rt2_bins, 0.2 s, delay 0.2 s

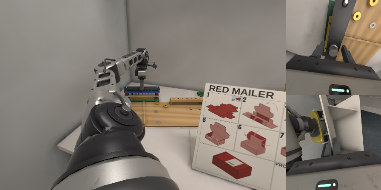R 242 -110 174, -46 35 -81, 87 0 -49, 3. L 248 725 108, 0 0 -100, -29 -96 0, 55. Base. Head 74 29. Camera 66 87 406, 25 84 -48, 96 -28 0

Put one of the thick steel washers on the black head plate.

0 128 128 128 128 128 128 255 132 111 152 128 127 133 128 128 128 128 128 128
